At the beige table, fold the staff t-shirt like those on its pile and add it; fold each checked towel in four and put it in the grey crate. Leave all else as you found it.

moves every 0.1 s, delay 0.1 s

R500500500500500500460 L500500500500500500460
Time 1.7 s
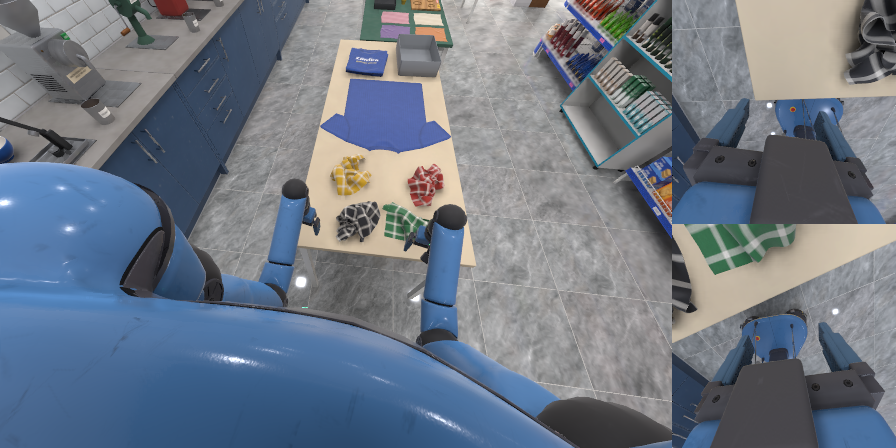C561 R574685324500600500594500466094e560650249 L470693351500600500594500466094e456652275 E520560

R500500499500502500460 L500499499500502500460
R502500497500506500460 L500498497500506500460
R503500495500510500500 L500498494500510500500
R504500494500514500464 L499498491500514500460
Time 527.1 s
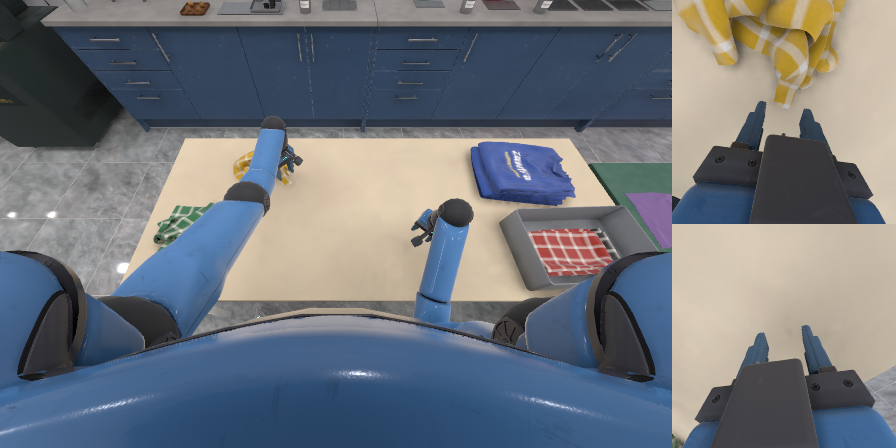C562 R574677333501597524576515436050e555653248 L448683402495600504571500570050e448611321 E500562

L500500500
R500504500e500505500 L500505500e500506499
R500512500e500513500 L500512500e500514499
R500519500e500519500 L500519500e500520499
R500521500e500521500 L500520500e500521500
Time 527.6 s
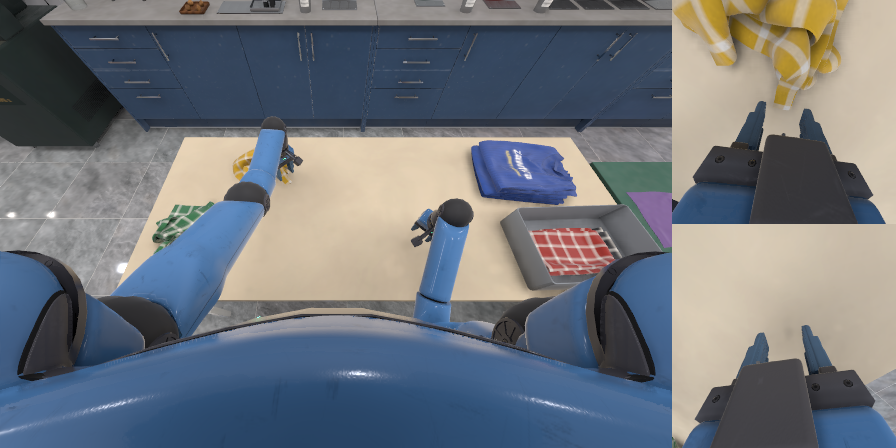C562 R574677333501597524576515436050e555653248 L448683402495600504571500570050e448611321 E500562

R500517500e500518500 L500517500e500519500
R500509500e500510500 L500509500e500511500
hold
hold
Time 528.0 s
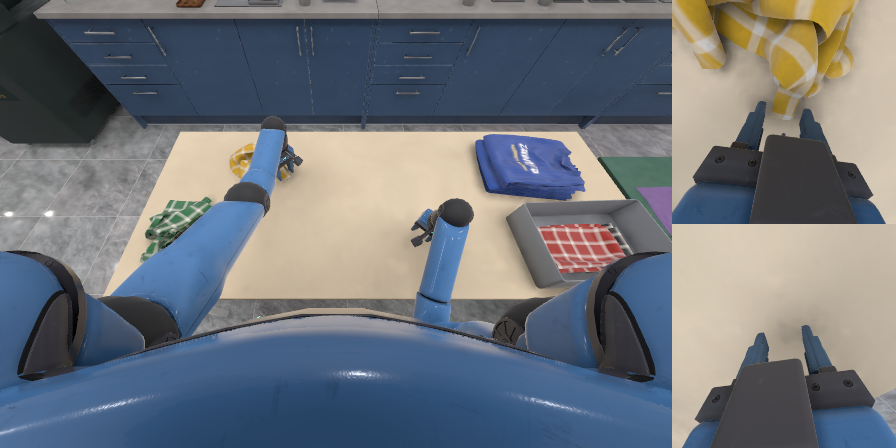C563 R574677333501597524576515436050e555653248 L448683402495600504571500570050e448611320 E500562

hold
hold
L500501500
L500506500
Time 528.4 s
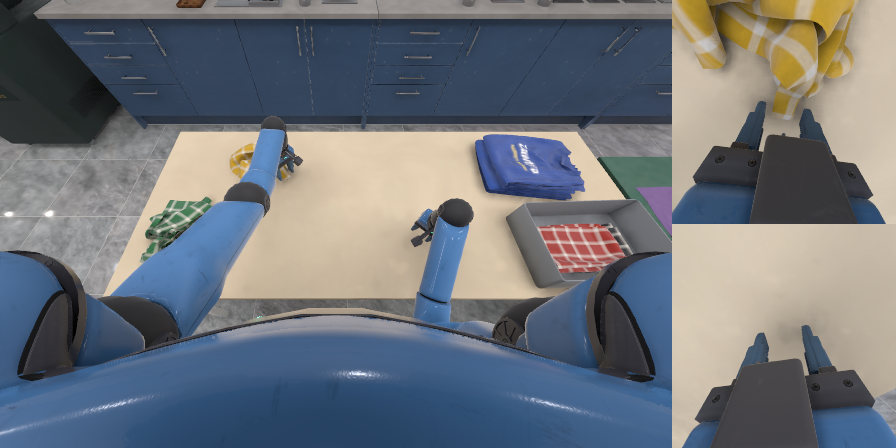C562 R574677333501597524576515436050e555653248 L448683402495600505571500570050e448611321 E500562

L501509500501499501500
L501506500
L500502500500500500500
hold
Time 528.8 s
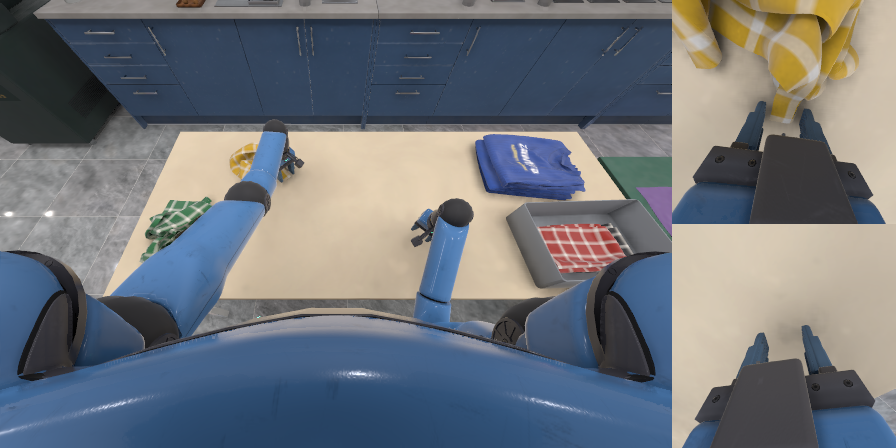C562 R574677333501597524576515436050e555653248 L448686402494600505570500571050e449611321 E500562

hold
L500500499500500500497
hold
hold
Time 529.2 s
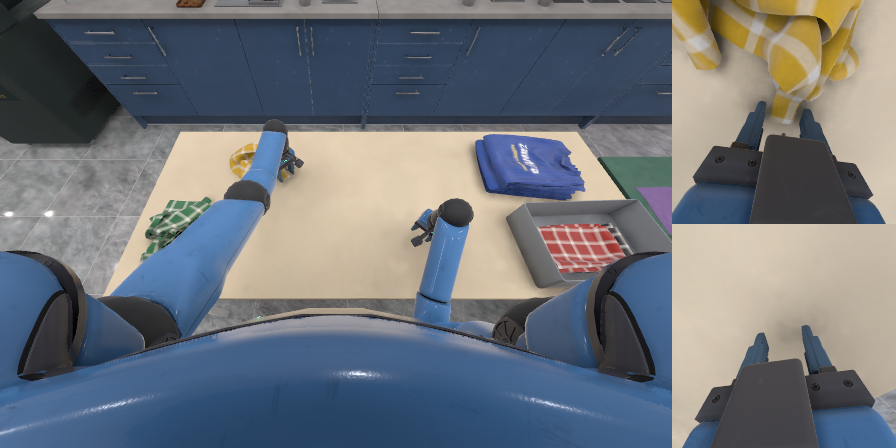C562 R574677333501597524576515436050e555653248 L448686402494600505570500571050e449611321 E500562

hold
L500500500500500500497
hold
L500500500500500500497
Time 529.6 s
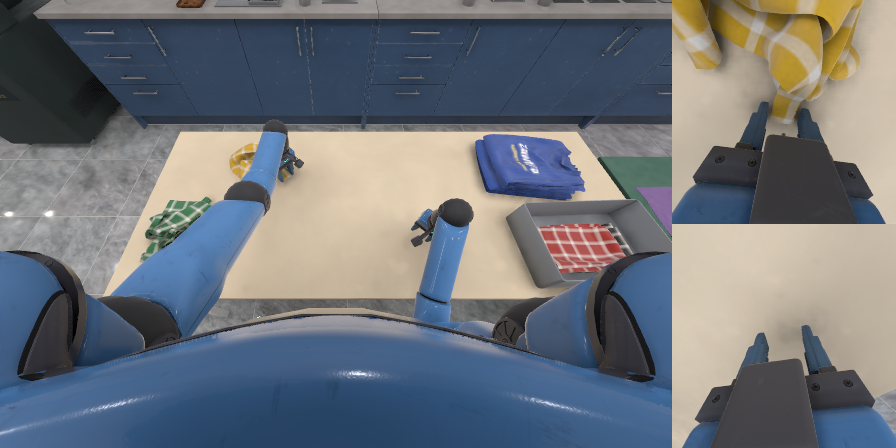C562 R574677333501597524576515436050e555653248 L448686402494600505570500571044e449611321 E500562

hold
L500500500500500500497
hold
L500499500500500500497
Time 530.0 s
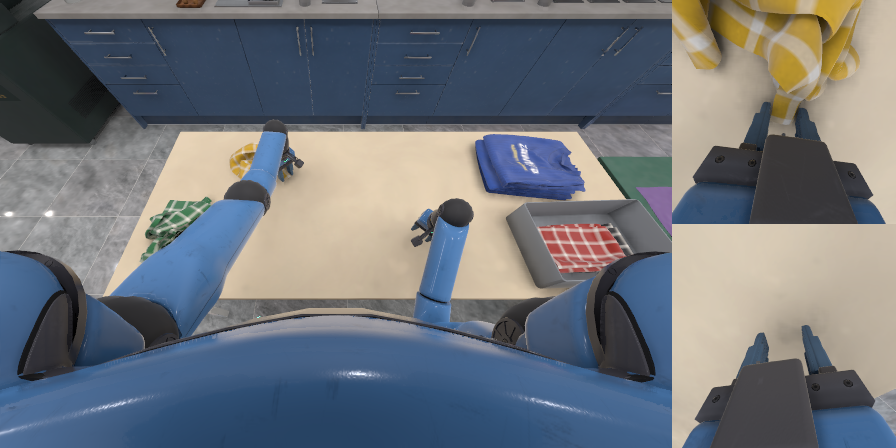C562 R574677333501597524576515436050e555653248 L448686402494600505570500571038e449610321 E500562

hold
L500500500500500500497
hold
L500500500500500500497
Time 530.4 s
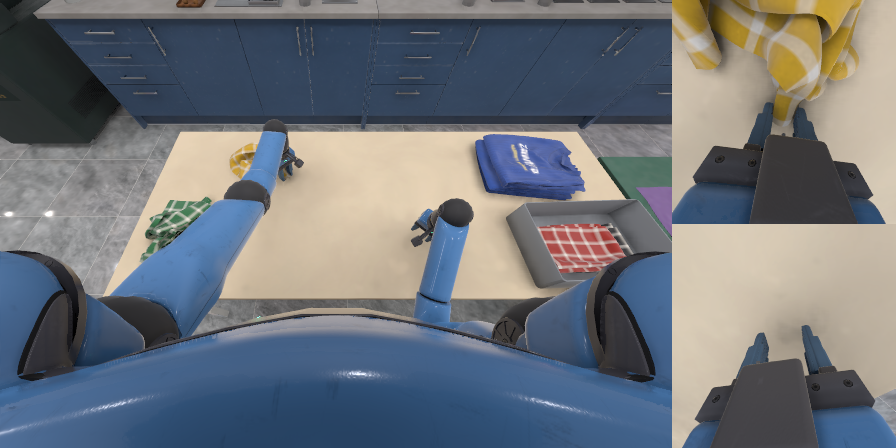C562 R574677333501597524576515436050e555653248 L448686402495600505570500571032e449610321 E500562

hold
L500500499500500500497
hold
L500500500500500500497
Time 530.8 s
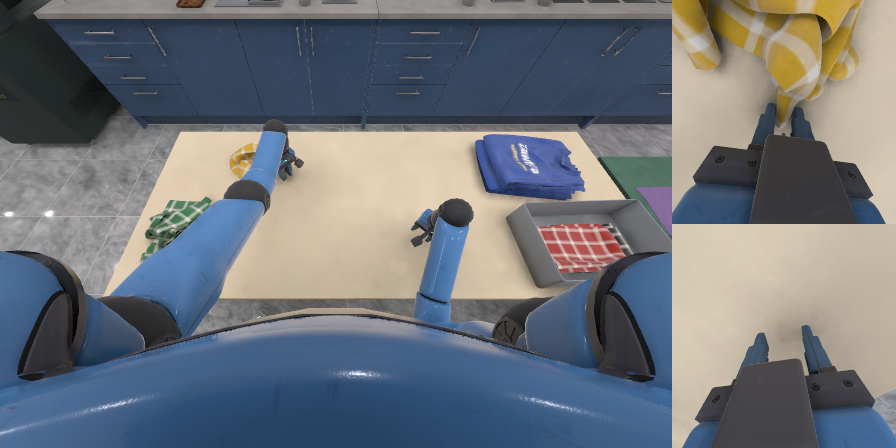C562 R574677333501597524576515436050e555653248 L448686402495600505570500571026e449610321 E500562

hold
L500499500500500500497
hold
L500500500500500500497
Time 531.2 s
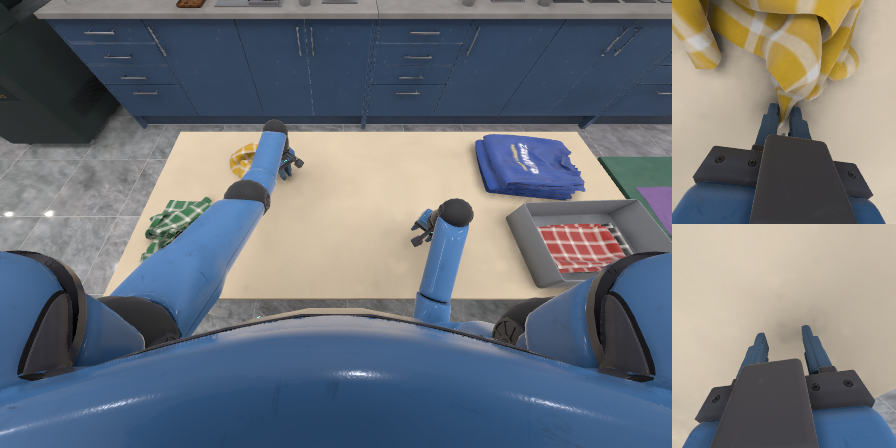C562 R574677333501597524576515436050e555653248 L448686402495600505570500571020e449610321 E500562

hold
L500500499500500500497
hold
L500500500500500500497
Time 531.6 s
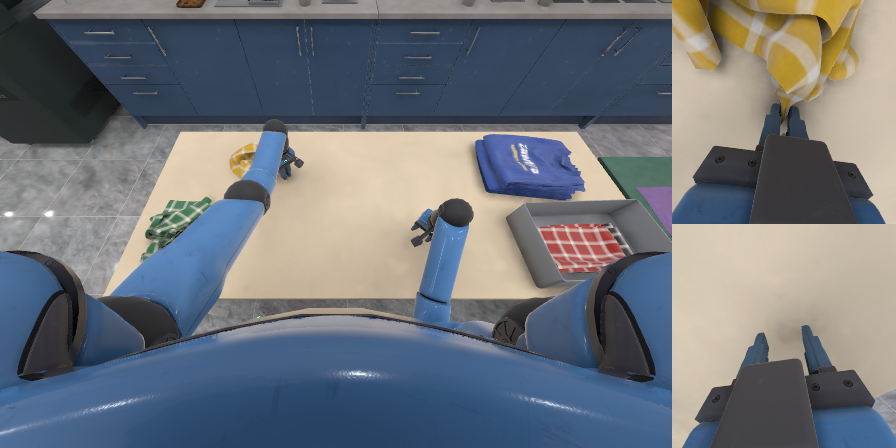C562 R574677333501597524576515436050e555653248 L448686402495600505570500571014e449611321 E500562

hold
L500500500500500500497
hold
L500500500500500500497
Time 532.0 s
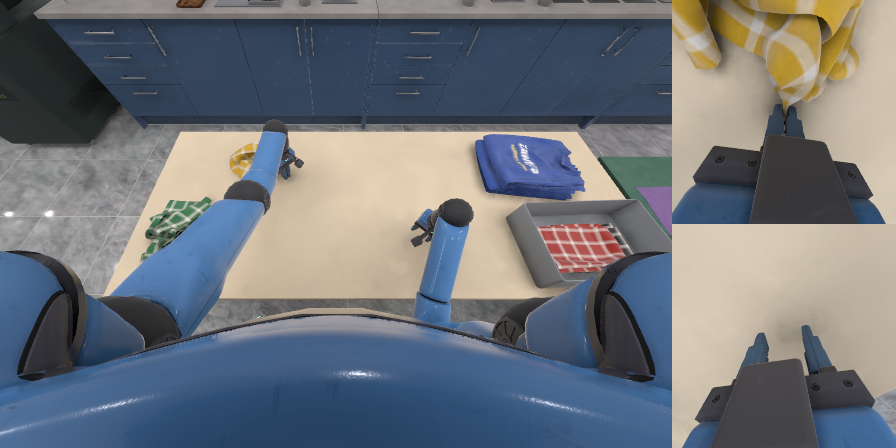C562 R574677333501597524576515436050e555653248 L448686402495600505570500571007e449610321 E500562

hold
hold
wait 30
R500498500 L500498500
R500493500e500493500 L500493500e500495499
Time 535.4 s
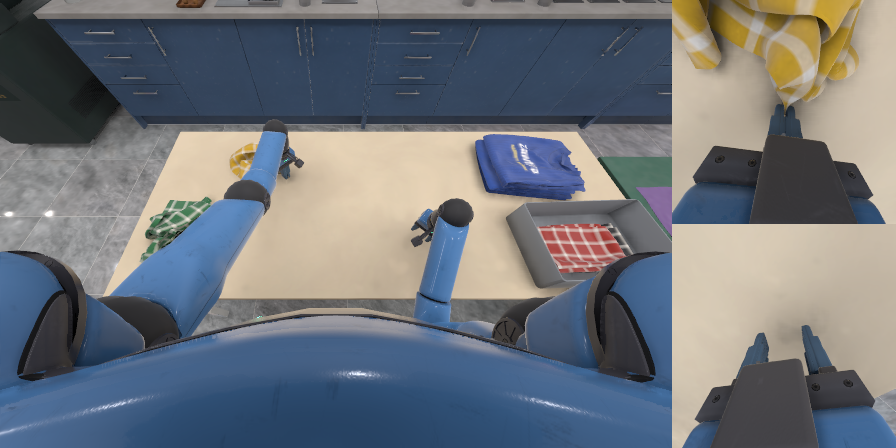C562 R574677333501597524576515436050e555653248 L448686402495600505570500571003e449610321 E500562

R500486499e500485499 L500486499e500486499
R500480499e500480499 L500479499e500481499
R500475499e500479502 L500475499e500482499
R500474500e501480503 L500474500e500482499
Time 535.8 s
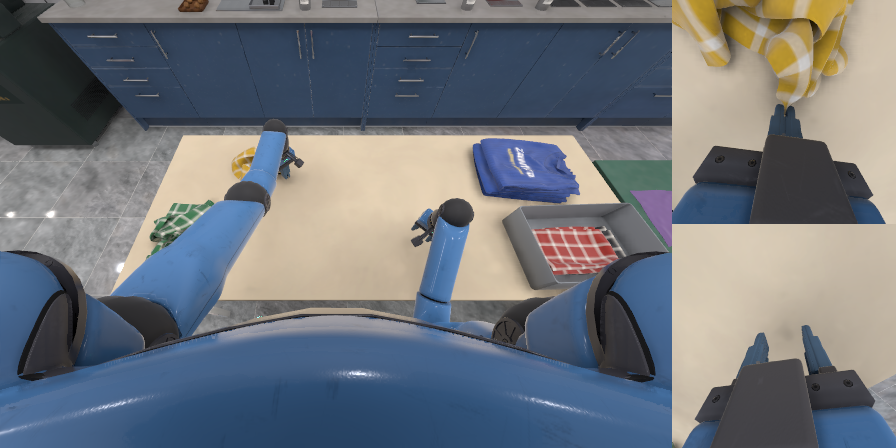C562 R574677333501597524576515436050e555654248 L448685402495600505570500571003e449612321 E500562

R500478500e500480501 L500478500e500481499
R500481500e500480500 L500481500e500480500
R500481500e500480500 L500481500e500480500
R500481500e500480500 L500481500e500480500
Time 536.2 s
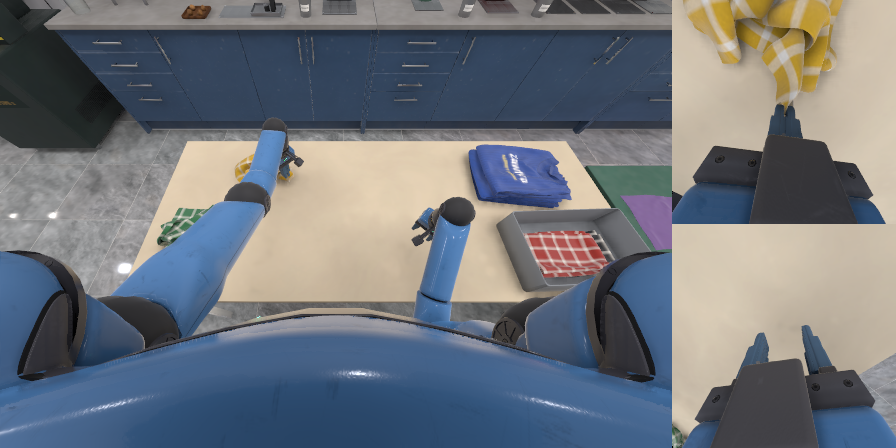C562 R574675333501597524576515436050e556654249 L448684402495600505570500571003e449613320 E500562

R500480500e500480500 L500481499e500480500
R500480500e500480500 L500479500e500480500
R500481500e500480500 L500480500e500481500
R500482500e500481499 L500482500e500480500
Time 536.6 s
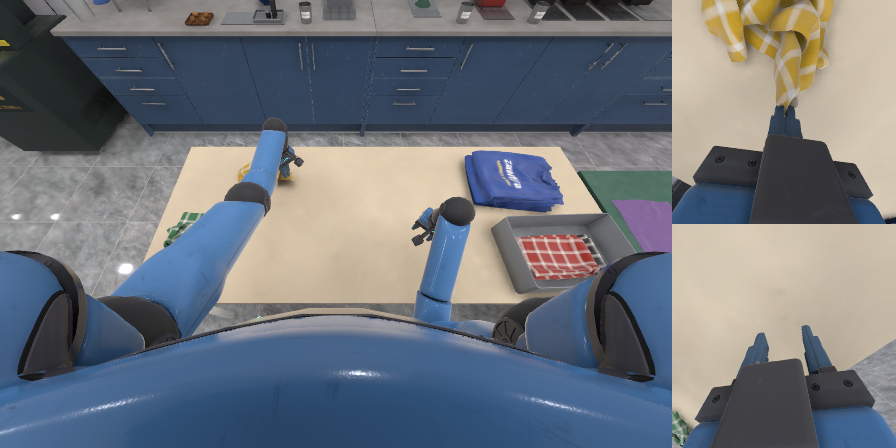C562 R574676333501597524576515436050e556654249 L448684402495600505570500571003e449612321 E500562

R500486500e499481497 L500487500e500479501
R500493500e499487497 L500493500e500485501
hold
hold
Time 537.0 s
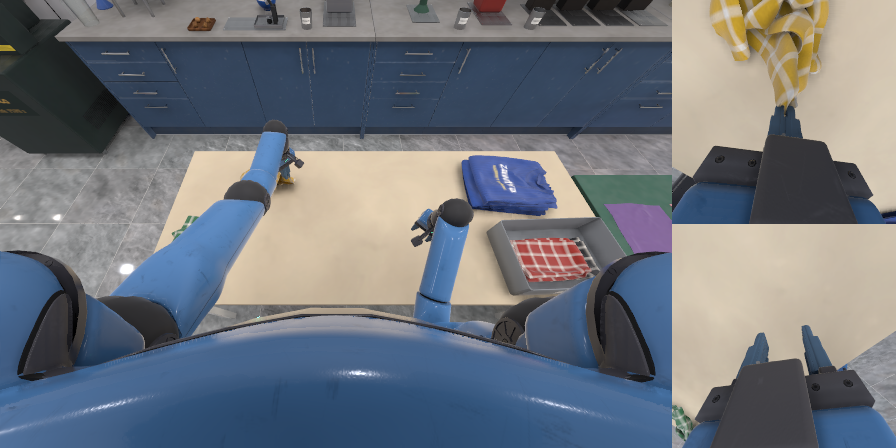C562 R574678333501597524576515436050e555653248 L448686402495600505570500571003e449611321 E500562

hold
hold
R498499500500501502500 L501492498501504500500
R497499501500502504500 L503484497503508501500
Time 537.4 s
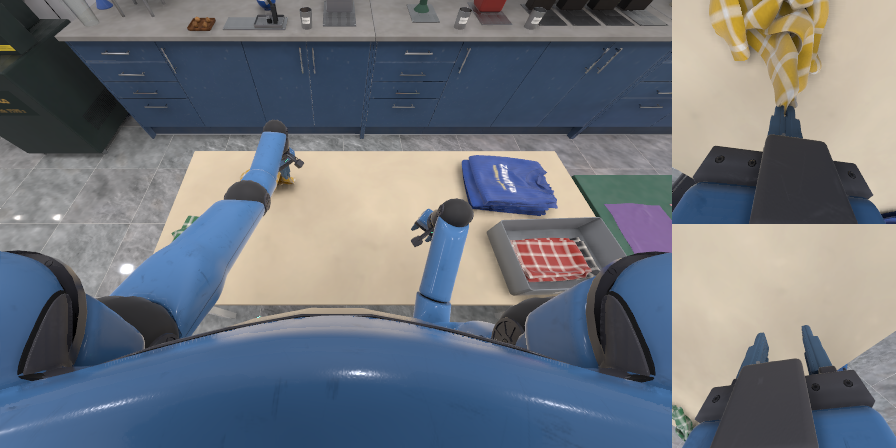C562 R574677333501597524575515436050e555653248 L448686402495600505571500570003e449611321 E500562

R496498502499502505500 L505478494504511502500
R495498503499503507500 L507472493505514502500
R495498504499504508500 L508469492505515502500
R494498504499504508500 L508469492505516503500
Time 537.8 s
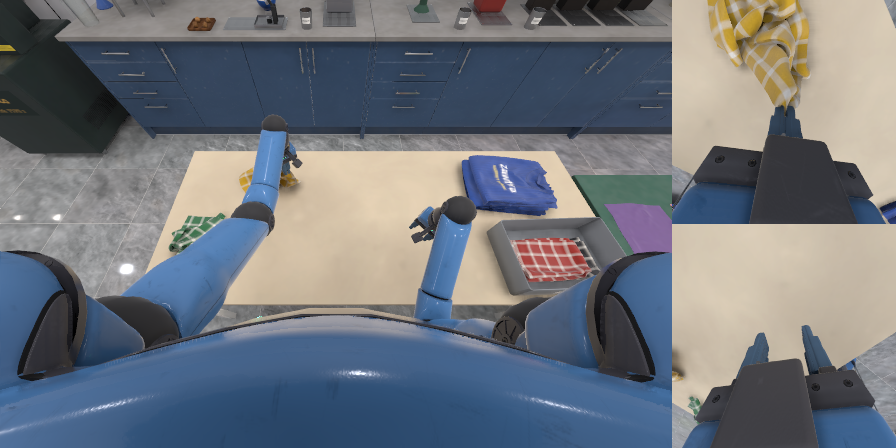C562 R572677334492597523571521433050e556653250 L450675400494599513583497556003e450621313 E500562

R494498504499503508500 L508469493505516503500
R494498504499503508500 L507469493505515502500
R495498504500503507500 L508471493506515503500
R496499503500503505500 L509474493506515505500
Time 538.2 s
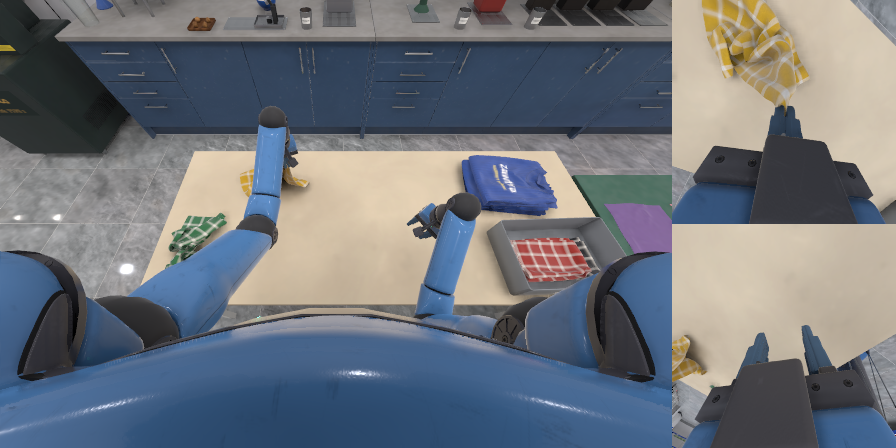C562 R570676336482596522564529429050e557652253 L454661397495597523594497534003e451627307 E500562

R497499502499502504500 L509476492506514506500
R497499502500501504500 L510477491506514506500
R498499502500501503500 L510477491507514507500
R498499501500502503500 L510477492507513507500
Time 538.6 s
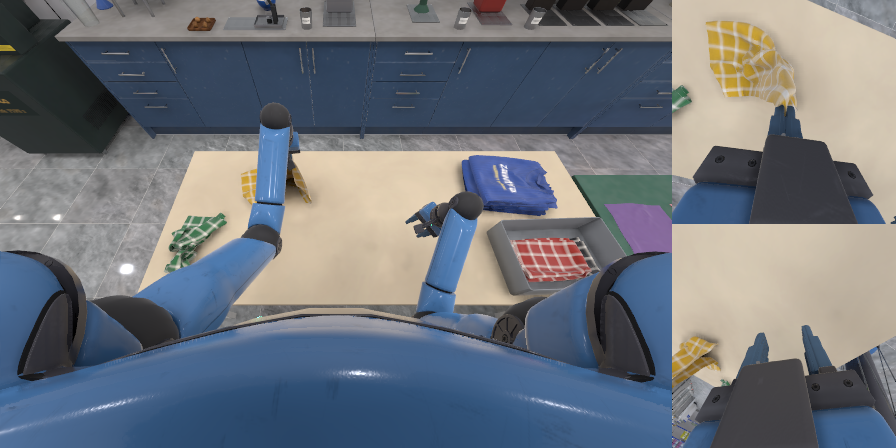C562 R568676337477595522560532427050e558652255 L458650393492594534599504512003e453631303 E500562

R498498501500502504500 L510477492507513506500
R497499501499501504500 L511477492507514506500
R497499502499501503500 L511477491507514507500
R497499502500502503500 L510477492507513507500
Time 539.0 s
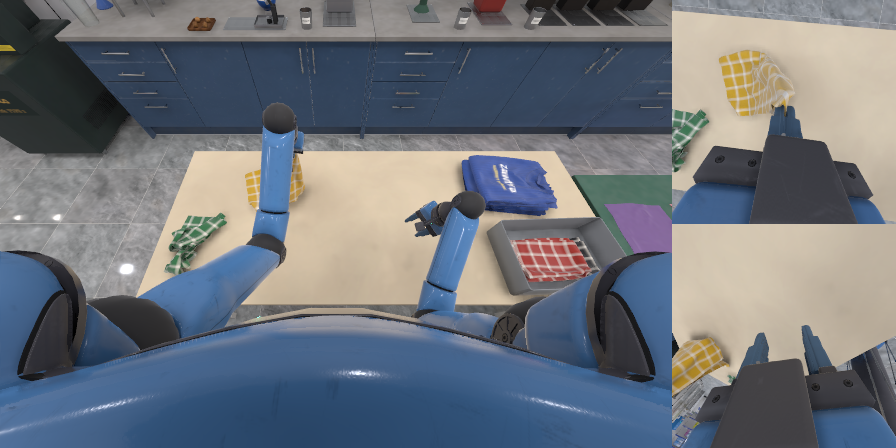C562 R567676338472593522557535425050e558652256 L463640389492588547599514492003e456634299 E500562

R497499502500502503500 L511478492506513506500
R498499501500501503500 L511477491506514506500
R498498501500501503500 L511476491507514507500
R497498502499501504500 L511476492507514507500
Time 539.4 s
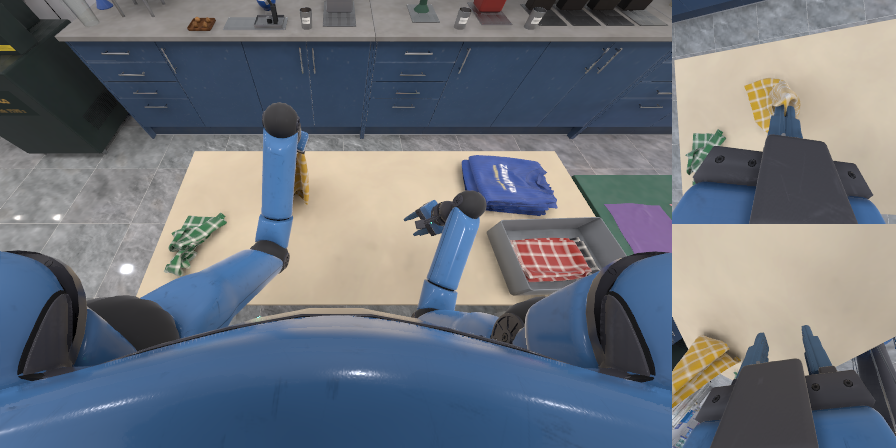C562 R566675339468592523553537424050e559652256 L468630385494582557593525473003e458636296 E500562

R498499502499502504500 L511477492507513506500
R498499502500502503500 L512477491507513506500
R498499502500501503500 L512477491507514507500
R497499502500501503500 L511477491507514507500
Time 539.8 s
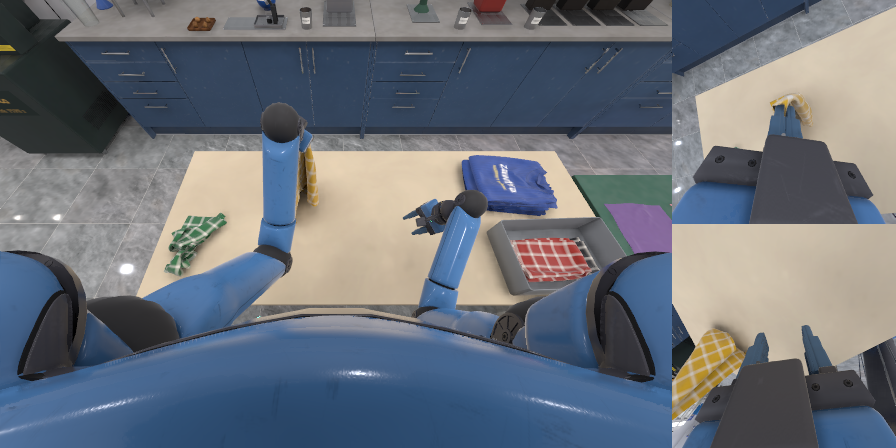C562 R565675340464590523549539422050e559652257 L473619382499575566583538458003e460637294 E500562

R497499501500502503500 L513477491507513506500
R497499501500502504500 L514477492508513506500
R498499502500501504500 L516478493508512507500
R498498502499501503500 L517479493509512508500
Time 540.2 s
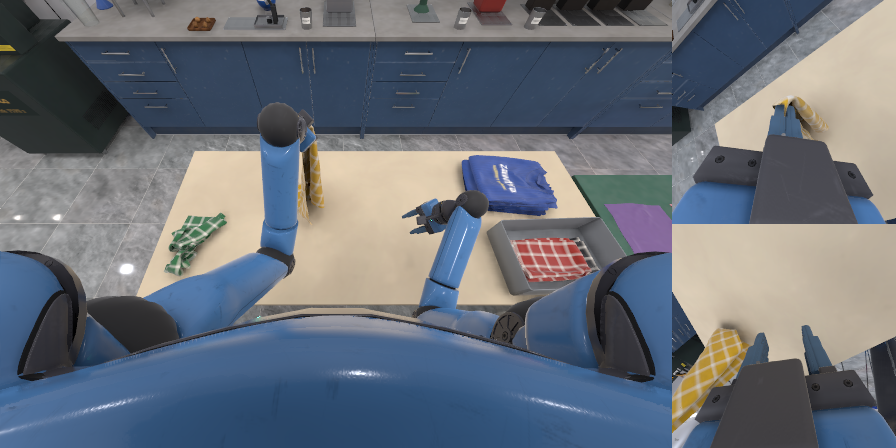C562 R564675341459588523545542421050e560652258 L479609378506567574568551448003e462637293 E500562

R498499502499502503500 L518479494509512508500
R497499502500502504500 L518479493509512508500
R497499501500501504500 L518479493509512508500
R497498501500501503500 L518479493509511508500
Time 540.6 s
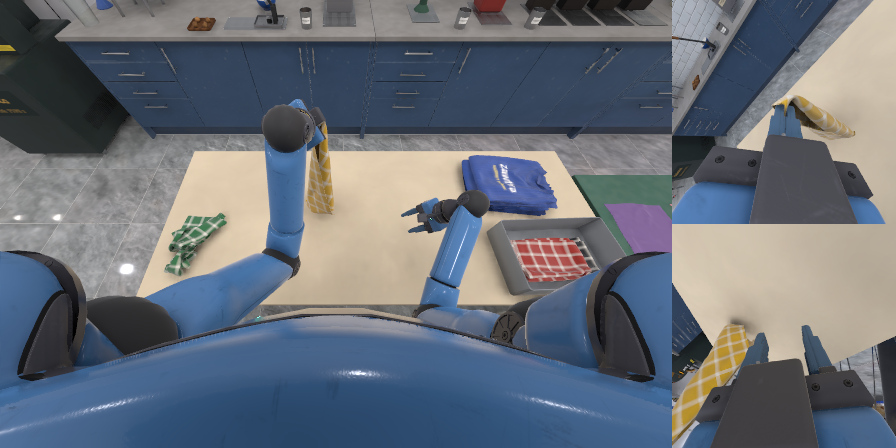C562 R562674341455586524541543420050e560652258 L487600375513557581550567445003e465637293 E500562

R498498502500502503500 L518479493509511508500
R498499502499502503500 L519479493509512508500
R498499502499502504500 L519478493509512508500
R497499502500501504500 L519479493509512508500
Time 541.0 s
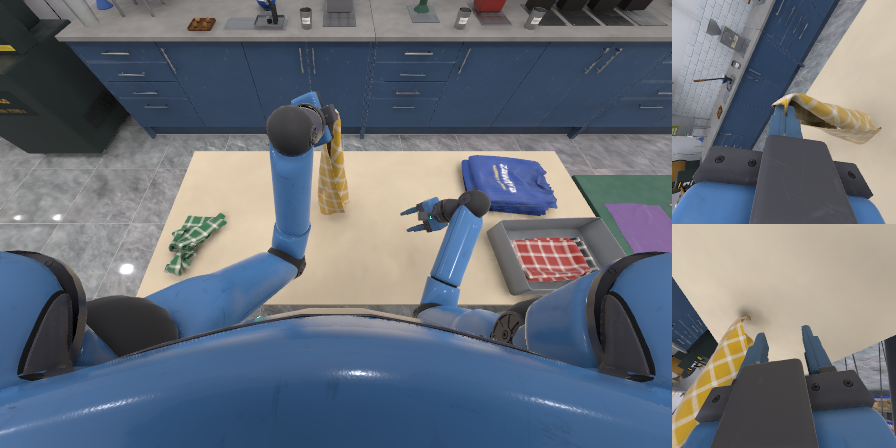C562 R561674342452584524537544418050e560651259 L495590372521548585531579448003e469636293 E500562

R497499502500501503500 L518480492509512508500
R497498502500502503500 L518479492509512507500
R498498502500502503500 L519479492509512507500
R498499502500501503500 L519479492509511508500
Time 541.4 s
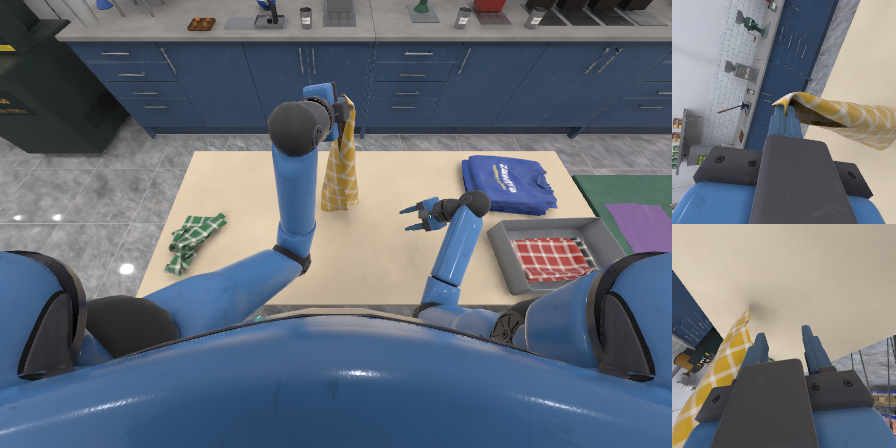C562 R560673343448582525532546417050e561651259 L504581369532539586512589455003e472634294 E500562

R497499502500501504500 L519479492509511508500
R498499502499502504500 L518480492509512507500
R498499501 L514484493507510506500
R498499501500501502500 L510488495505506505500
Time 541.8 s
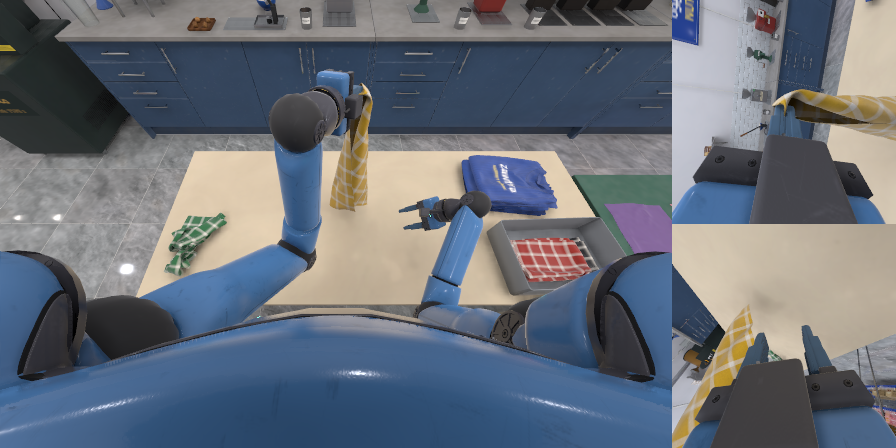C562 R559673344444579526528547416050e561651260 L512572365542532585494594467003e476631296 E500562

R499499500 L505494498503503502500
hold
hold
hold
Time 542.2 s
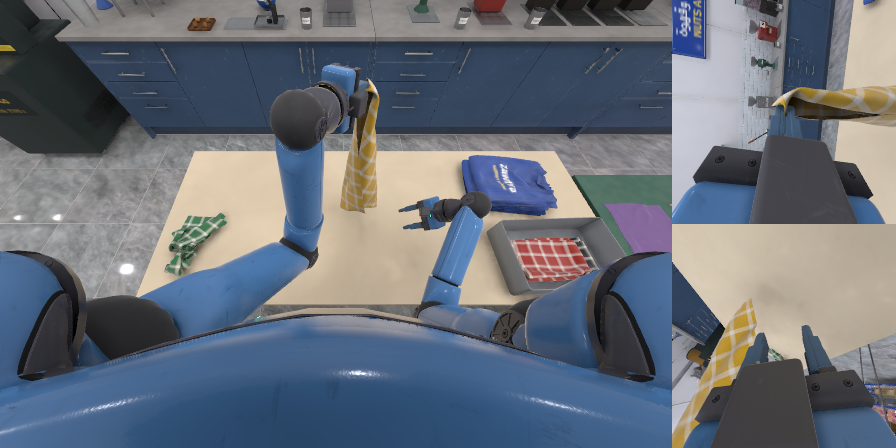C562 R559673344443578526527547416050e561651260 L514570364545530584490595471003e477629297 E500562

L500499499
hold
B499495500
B497489500
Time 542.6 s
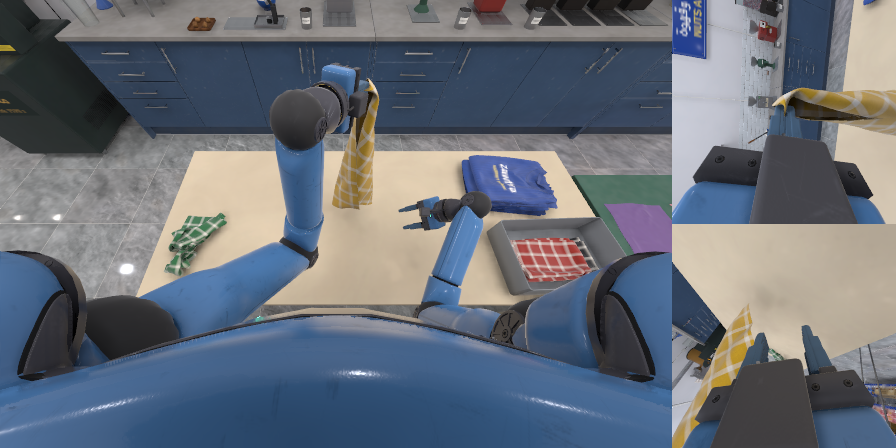C562 R559673344443578526527547416050e561651260 L514570364545530584490595471003e477629297 E500562

B494483500
B492477500
B491471500
B490466500
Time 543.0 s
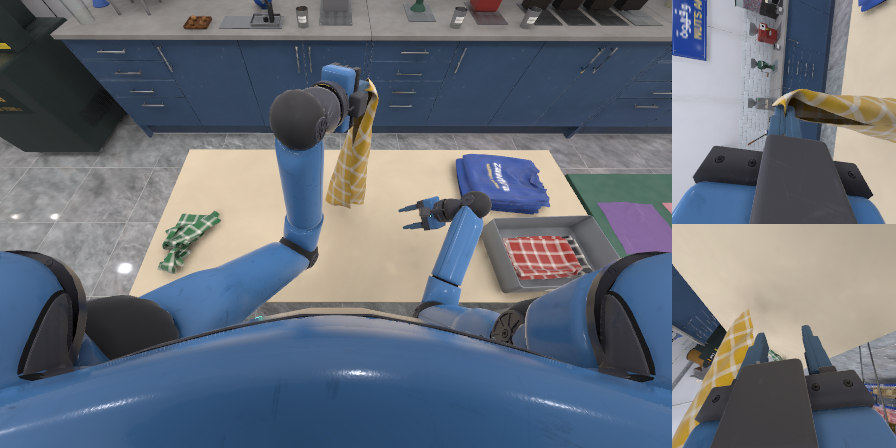C563 R559673344443578526527547416050e560651260 L514570364545530584491595471003e476629297 E500562

B489462500
B487459500
B486457500
B486455500
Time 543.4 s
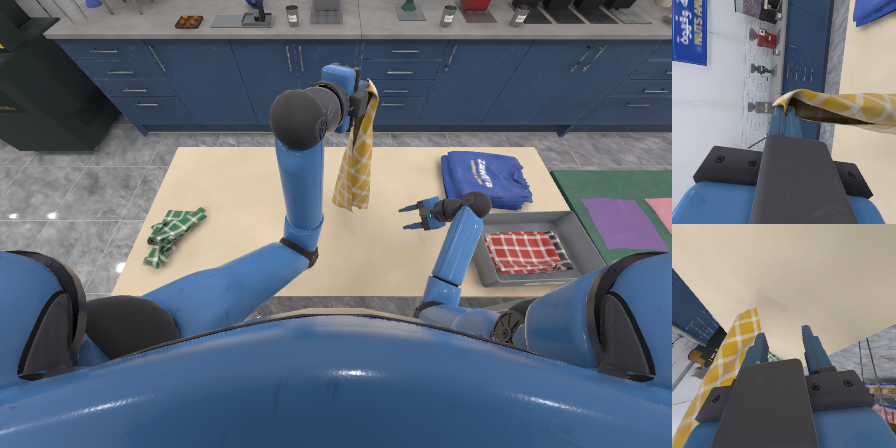C563 R559673344443578526527547416050e559651260 L514570364545530584490595471003e475629297 E500562

B486453500
B485453500
B486454499
B486456499
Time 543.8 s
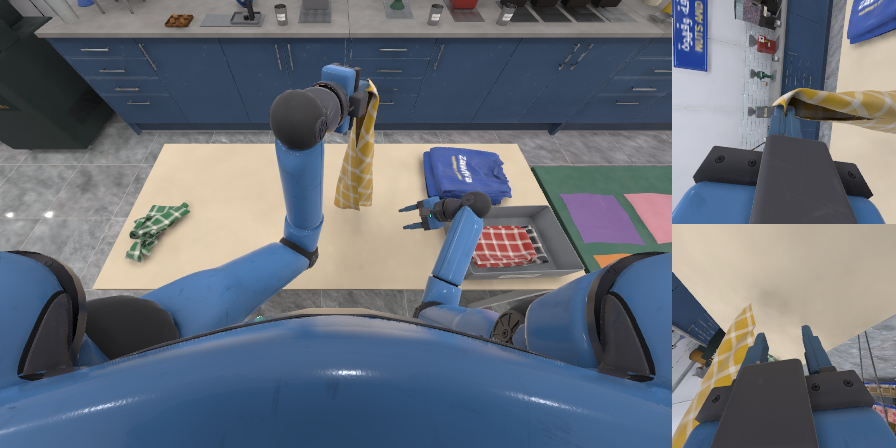C562 R559673344443578526527547416050e558651261 L514570364545530584490595471003e474629298 E500562

B487458500
L498500500 B488461500
B490465500
B491471500
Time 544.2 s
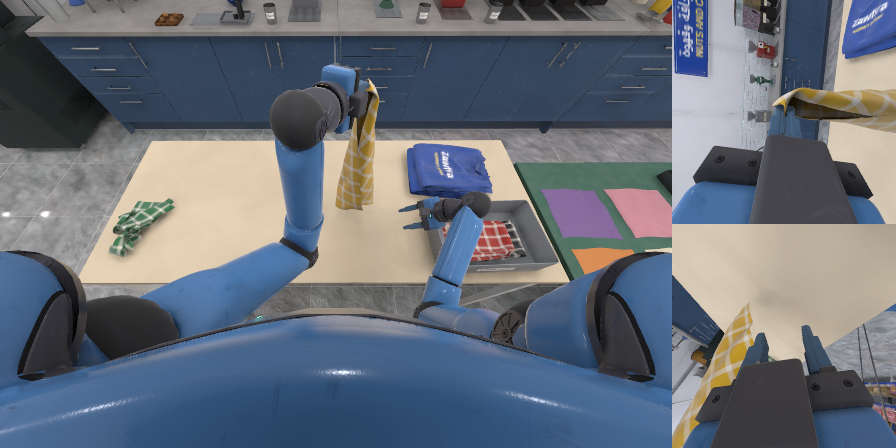C562 R559673344443578526527548416050e559651260 L514570364545530584490595471003e475629298 E500562

B492476500
B494481500
B496487500
B498494500
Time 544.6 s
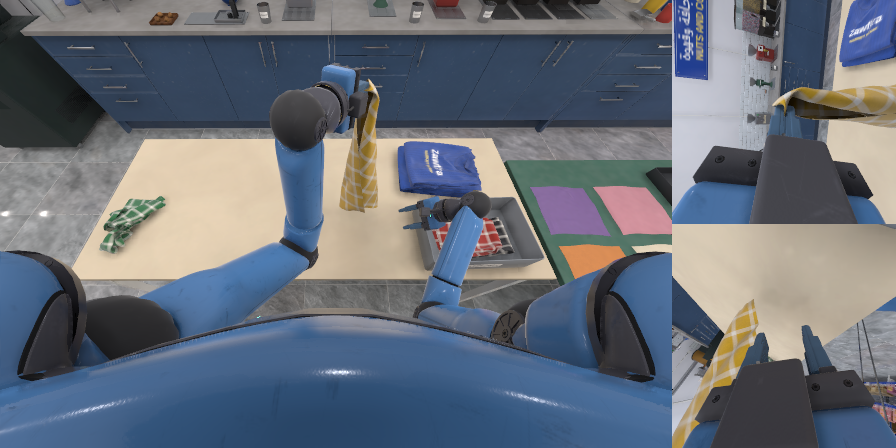C562 R559673345443578526527548416050e560651260 L514570364545530584490595471003e476629297 E500562

hold
hold
hold
hold
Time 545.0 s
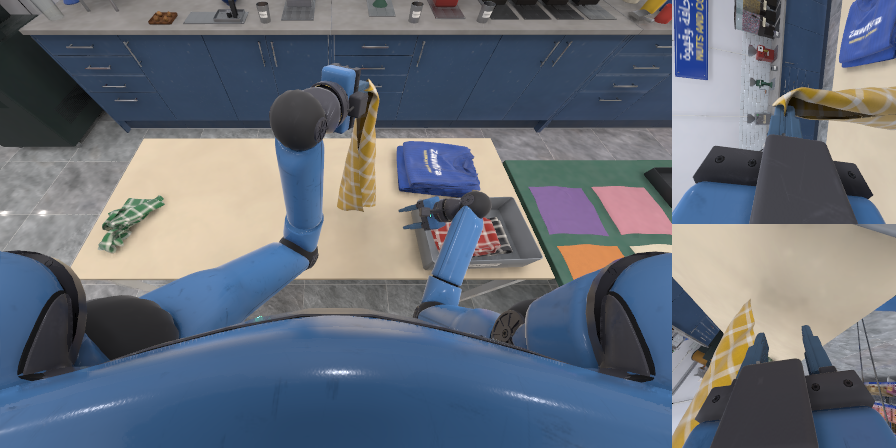C562 R559673344443578526527547416050e562651259 L514570364545530584491595471003e477629297 E500562

hold
hold
hold
hold
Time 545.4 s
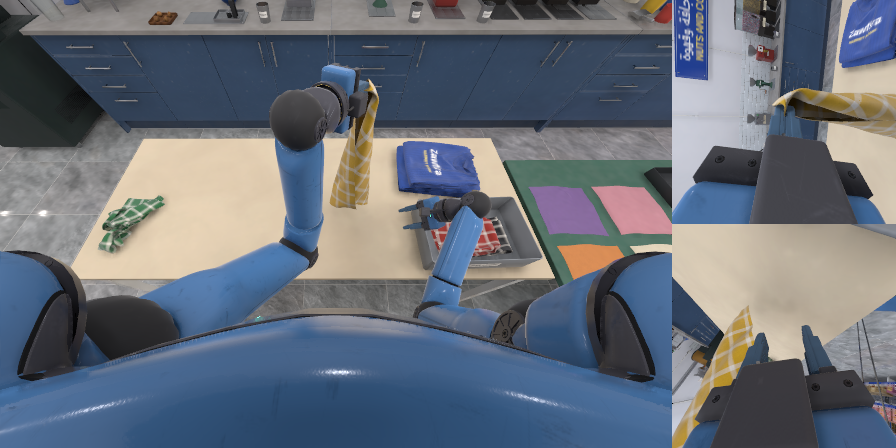C562 R559673344443578526527547416050e561651260 L514570364545530584490595471003e477629297 E500562

hold
hold
hold
hold
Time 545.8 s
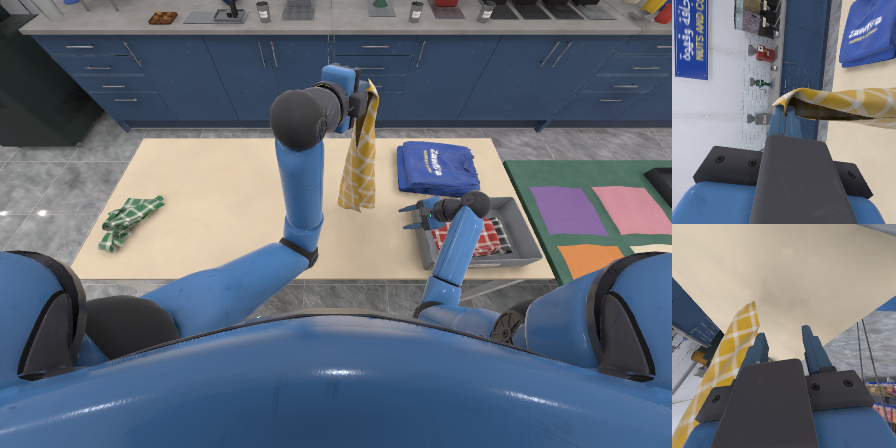C562 R559673344443578526527547416050e561651260 L514570364545530584490595471003e477629297 E500562

hold
hold
hold
hold
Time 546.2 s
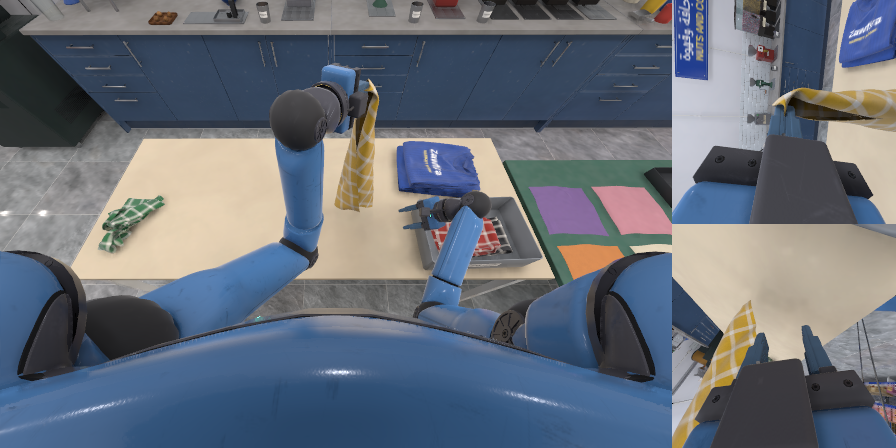C562 R559673344443578526527547416050e561651260 L514570364545530584490595471003e477629297 E500562

hold
hold
hold
hold
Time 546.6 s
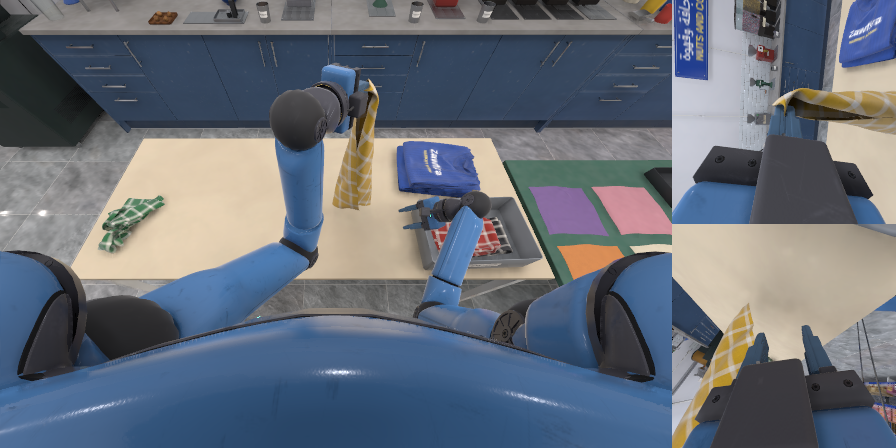C562 R559673344443578526527547416050e561651260 L514570364545530584490595471003e477629297 E500562

hold
hold
hold
hold
